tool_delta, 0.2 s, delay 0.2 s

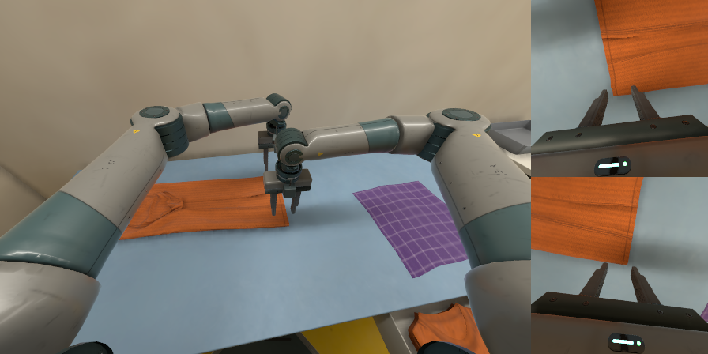R 61 503 344, 0 100 0, 99 0 11, 55. L 38 503 557, 0 100 0, -99 0 -10, 55. Base. Head 0 45. Camera 1420, 0 71 71, 100 0 0

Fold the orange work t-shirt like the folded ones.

R502504502500500500500 L498496503500500500500 B500500500
